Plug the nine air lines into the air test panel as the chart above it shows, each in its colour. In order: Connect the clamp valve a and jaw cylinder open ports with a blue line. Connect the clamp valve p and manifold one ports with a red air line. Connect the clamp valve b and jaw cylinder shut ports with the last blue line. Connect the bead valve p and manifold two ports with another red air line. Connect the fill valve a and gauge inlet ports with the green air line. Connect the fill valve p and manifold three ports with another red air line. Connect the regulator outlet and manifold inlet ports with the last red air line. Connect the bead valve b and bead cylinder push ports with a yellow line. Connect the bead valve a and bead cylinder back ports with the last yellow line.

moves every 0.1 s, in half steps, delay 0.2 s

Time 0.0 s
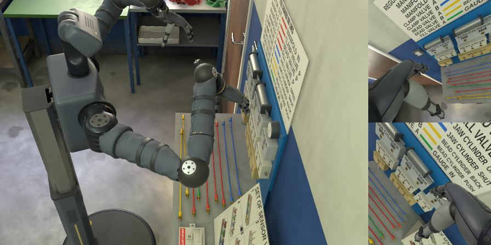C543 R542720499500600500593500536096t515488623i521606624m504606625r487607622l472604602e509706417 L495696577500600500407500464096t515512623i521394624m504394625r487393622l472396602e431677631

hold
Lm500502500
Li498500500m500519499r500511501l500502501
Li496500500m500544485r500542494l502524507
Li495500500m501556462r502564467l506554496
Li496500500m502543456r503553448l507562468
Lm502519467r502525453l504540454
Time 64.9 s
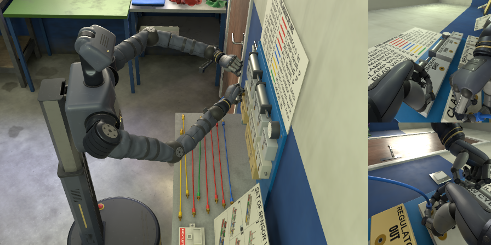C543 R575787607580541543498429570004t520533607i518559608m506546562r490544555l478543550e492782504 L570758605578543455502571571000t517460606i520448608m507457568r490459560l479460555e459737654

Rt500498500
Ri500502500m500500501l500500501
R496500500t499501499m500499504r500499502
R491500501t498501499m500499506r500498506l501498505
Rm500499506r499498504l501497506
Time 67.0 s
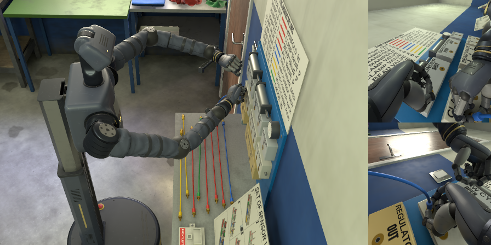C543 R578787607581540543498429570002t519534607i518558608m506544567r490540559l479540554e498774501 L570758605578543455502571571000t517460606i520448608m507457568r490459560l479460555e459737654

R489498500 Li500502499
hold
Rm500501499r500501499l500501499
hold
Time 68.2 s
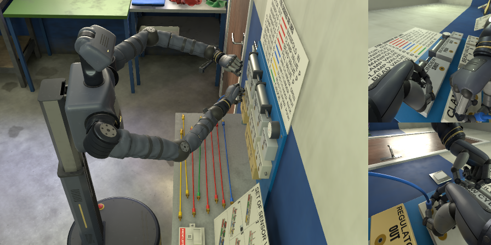C543 R576787607581540543498429570002t518534607i519558608m506544563r489542556l478542551e498775501 L570758605578543455502571571000t517460606i520448608m507457568r490459560l479460555e459737654

hold
hold
hold
hold
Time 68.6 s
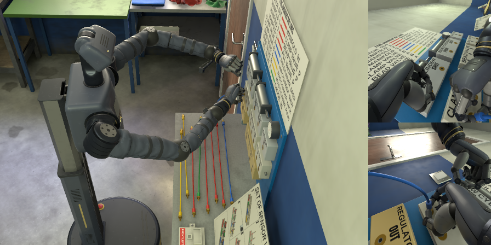C543 R576787607581540543498429570002t518534607i519558608m506544563r489542556l478542551e498775501 L570758605578543455502571571000t517460606i520448608m507457568r490459560l479460555e459737654

hold
hold
hold
hold
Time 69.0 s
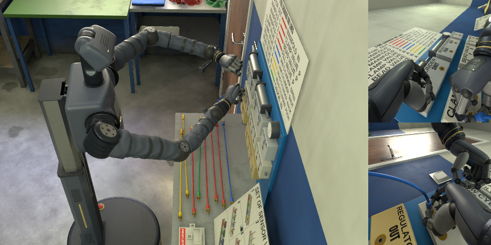C543 R576787607581540543498429570002t518534607i519558608m506544563r489542556l478542551e498775501 L570758605578543455502571571000t517460606i520448608m507457568r490459560l479460555e459737654

hold
Rt501516490i503484489
Rt500507497i501493497
Rt500499500i500501500
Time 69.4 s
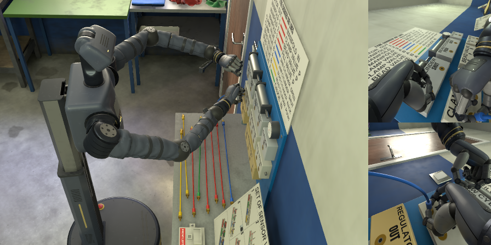C543 R576787607581540543498429570002t518534607i519558608m506544563r489542556l478542551e498775501 L570758605578543455502571571000t517460606i520448608m507457568r490459560l479460555e459737654

Rt500498500i500502500
Rt500496500i500504500
Rt500496500i500504500
Ri499505500m500499505r500498503l500500502 Li500501499
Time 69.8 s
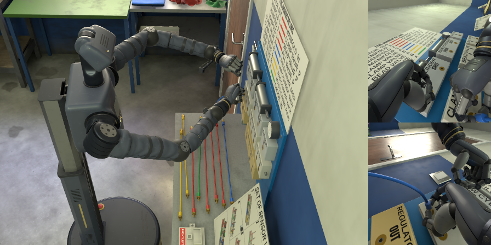C543 R576787607581540543498429570005t518532607i519560609m506544563r489542556l478542551e498775501 L570758605578543455502571571000t517460606i520448608m507457568r490459560l479460555e459737654

Rt499499499m500498507r500498506l501498505
Ri499502499m500499508r501498506l501497505
Ri500500499m500500506r500500503l501498505
R498500499m500501504r500500502l500500503
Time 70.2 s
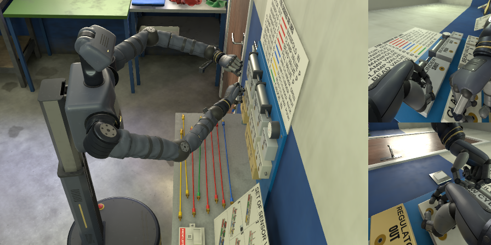C543 R576787607581540543498429570010t518529607i518565608m506543568r490540560l478541554e498775501 L570758605578543455502571571000t517460606i519448607m507457568r490459560l479460555e459737654

R488494493r500500502l500500502e503506484
R477486488m500500502l500500502e508506466
R472486484499498502500r500500502e517494460
R476488485498494504500r500500502e524480460
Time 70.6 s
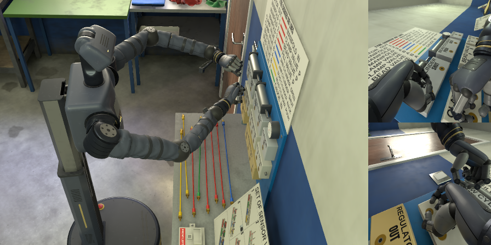C543 R574786607581540543498429570010t517529606i518565608m506544573r490540563l478540558e499776497 L570758605578543455502571571000t517460606i519448607m507457568r490459560l479460555e459737654

R484492491r500500502
R494498498499498502500
hold
hold
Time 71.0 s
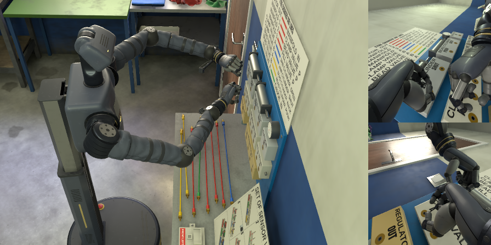C543 R570784604579542545498429571010t517529606i518565608m506543574r490540565l478540559e502774492 L570758605578543455502571571000t517460606i519448607m507457568r490459560l479460555e459737654

hold
hold
R480486487498506504500 L480488511507498505500t500499499i500501499
R461476470497512507500 L460478526513496510500t500504500i499495500m500500502r500500502l500500502
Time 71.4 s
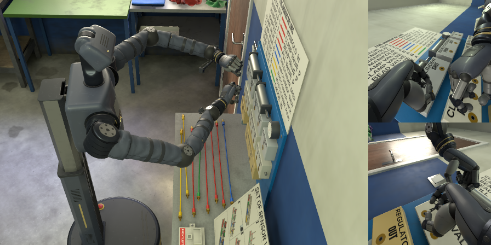C543 R570784604579542545498429571010t517529606i518565608m506543574r490540566l478540559e502773492 L570758605578543455502571571000t517460606i519448607m507457568r490459560l479460555e459737654

R457480444492520514500 L452480540520496513500t500510502i499489501m500501504r499500503l500501504
R464490421490528518500e525460437 L456494546525496517500t500512502i498487501r499500504
R475498406488530519500e520464434 L468506549530494522500m500501503
R484502401487530520500e513474440 L473514552529492523500t500504499m500499503r500500502l500500502
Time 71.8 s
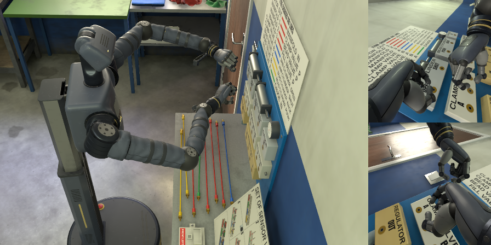C543 R562780593580551532514433573010t517529606i518565608m506543574r490540566l478540559e507766480 L561756613574556464493560580005t517468607i518438608m507458571r490459563l479461558e450728659

R486502402489532521500e506482446 L474516554529494523500r500500502
R483500403489532519500e504482451 L471516557530494522500
R478496404489532519500 L468514558532494522500i500501500e480470502
R477496401489532519500 L468516560532492522500t500499500e478488506
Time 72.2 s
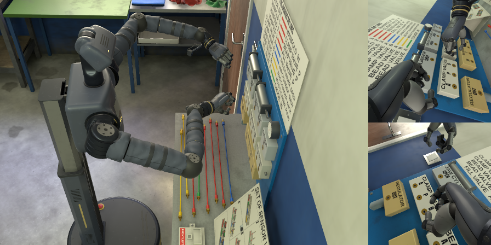C543 R558782571576564510539443572010t517529606i518565608m506543574r490540566l478540559e509762468 L555760625565574482481540590011t517471606i517434608m507457574r490459566l478461560e444719660

R479496402489532519500 L469516561532492522500e482494505
R483496403489532519500 L469518561530494522500e483492504
R486494411489532519500 L467518562530494522500e488494503
R489494419489532519500 L465520566531492524500e492500503
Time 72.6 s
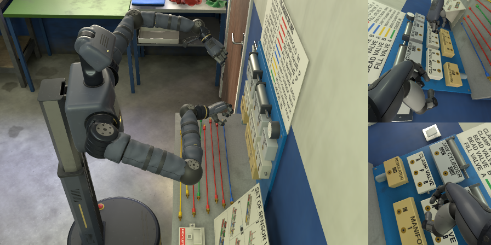C543 R553782550566574488561455565010t517529606i518565608m506543574r490540566l478540559e508759458 L548764639553585503471515595010t517471606i517435608m507457574r490459566l478461560e440717662

R495494430489532519500 L464520567531492524500e492506503
R503496438489532519500 L464522567530494522500
R511496450489532519500 L463522567530494522500e490500502
R510496456489532519500 L462522568530492522500e495500502
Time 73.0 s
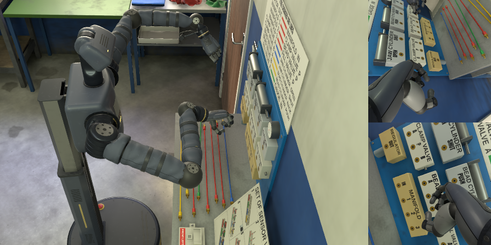C543 R551781533550581469580470552010t517529606i518565608m506543574r490540566l478540559e508757455 L539768654538589524466489594010t517471606i517435608m507457574r490459566l478461560e438717662

R492496449489532519500 L460524568530492522500e495500502
R472496433490530518500 L460522568530494522500e495506502
R453494423492524514500 L465518557525496517500e497508503
R439496419493520512500e494474454 L471516546520496515500e497506501
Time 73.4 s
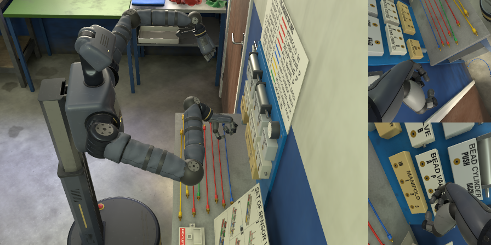C543 R548781522530583454593486534010t517529606i518565608m506543574r490540566l478540559e509755455 L530773670522587545465464587010t517471606i517435608m507457574r490459566l478461560e437718663

R432494421494514508500e496426437 L478512536515496511500
R427494421495512507500e494402434 L480510531511496509500
R426496420494512508500e487402440 L482510527510498507500
R425496422496512509500e478418445 L484508526510498507500e497504501
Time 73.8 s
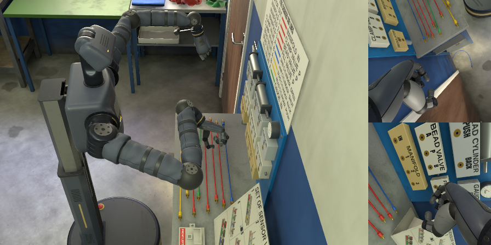C543 R534780504519583447597493524010t517529606i518565608m506543574r490540566l478540559e508743443 L525776679513582555467451581010t517471606i517435608m507457574r490459566l478461560e436719663

R428496425497510507500e473432447 L485508524510498507500e499504502
R432496431498510506500e470444452 L486508522508498506500e498506504
R446498444498508506500e475460463 L489506519507498505500e499508502
R460498461500506504500e479472473 L492504514
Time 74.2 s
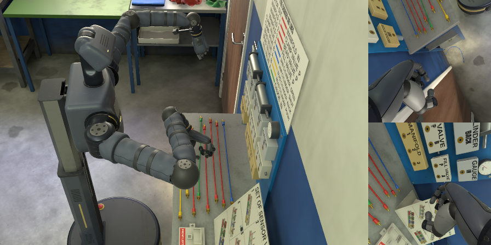C543 R519779488512582444598498517010t517529606i518565608m506543574r490540566l478540559e502728432 L521778684508579561468444577010t517471606i517435608m507457574r490459566l478461560e436720664

R479500482 L497502507502500501500
R493500495499502502500 L498502504502500501500
L500500500
hold
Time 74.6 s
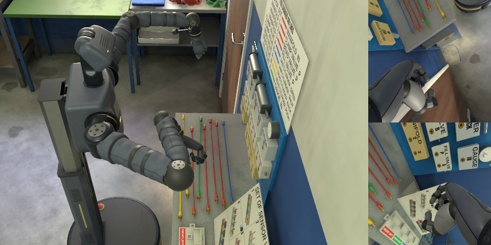C543 R513779483509582443599500515010t517529606i518565608m506543574r490540566l478540559e500725428 L520778686507578563468442575010t517471606i517435608m507457574r490459566l478461560e435721664

hold
hold
L501500498
L504506495497502497500
L510518487493504495500
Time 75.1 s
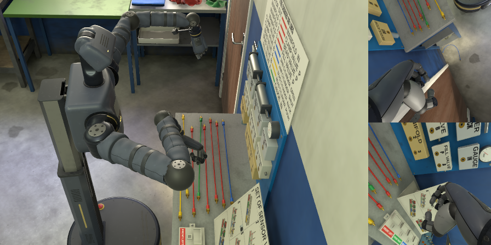C543 R513779483508582443599500514010t517529606i518565608m506543574r490540566l478540559e500725428 L520778686507578563469442575010t517471606i517435608m507457574r490459566l478461560e435721664

L516530479489504491500
L522540470485506485500
L525550463481506479500e491516505
L527554457476504474500e487518505
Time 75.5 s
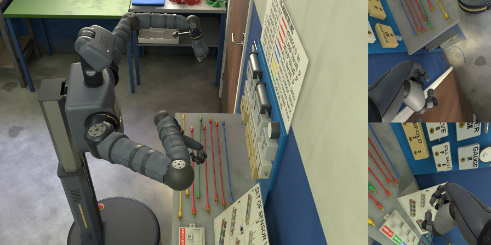C543 R513779483508582443599500514010t517529606i518565608m506543574r490540566l478540559e500725429 L524784682514581556467450580010t517471606i517435608m507457574r490459566l478461560e435723664

L526558455475500472500e484526506
L526558455474496469500e484528506
L525558458473490467500e480530507
L521554467474484465500e475532507
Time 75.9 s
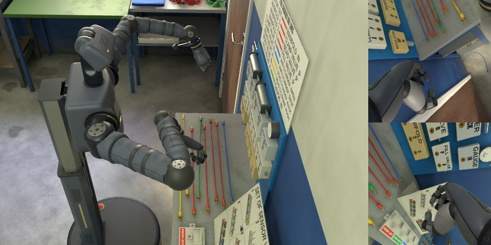C543 R513779483508582443599500515010t517529606i518565608m506543574r490540566l478540559e500725429 L530797672531585542460472587010t517471606i517435608m507457574r490459566l478461560e433728665

L511554481476476464500e473530506
L502552494479468467500e472524503
L491552511482462471500e472522505
L479554528489456476500
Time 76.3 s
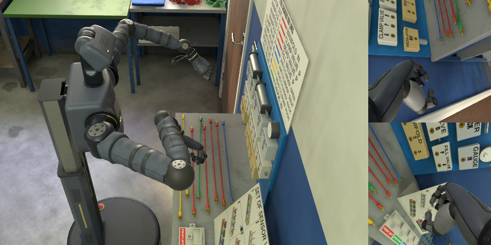C543 R513779483508582443599500515010t517529606i518565608m506543574r490540566l478540559e500725429 L534808667545582534441499581010t517471606i517435608m507457574r490459566l478461560e428734666

L464556543495450482500
L449556552498448488500e469520502
L436556557501450494500
L424556561506450501500
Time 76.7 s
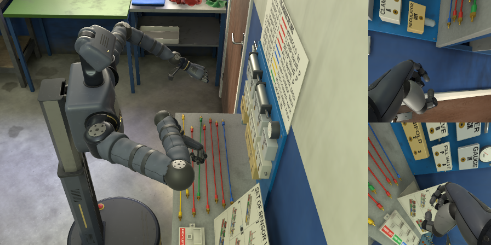C543 R513779483508582443599500514010t517529606i518565608m506543574r490540566l478540559e500725428 L527820675543578545418513556010t517471606i517435608m507457574r490459566l478461560e422738667

L422550555508454506500
L418546549508458508500
L421542542509464510500
L429532533509470510500
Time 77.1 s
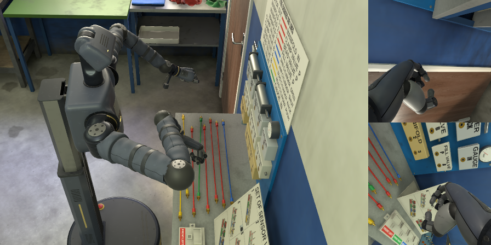C543 R513779483508582443599500514010t517529606i518565608m506543574r490540566l478540559e500725429 L509831688522577560404508525010t517471606i517435608m507457574r490459566l478461560e417740667

L443524526507476509500
L461514516505484509500
L480508507502492505500
L492502503
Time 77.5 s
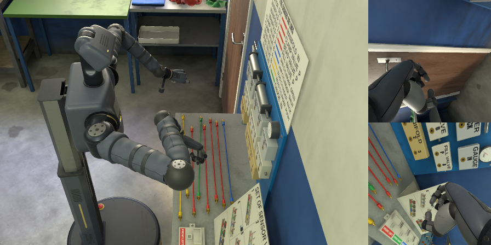C543 R513779483508582443599500514010t517529606i518565608m506543574r490540566l478540559e500725429 L496836694506575566400501508010t517471606i517435608m507457574r490459566l478461560e415740667

hold
hold
hold
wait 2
L502500501
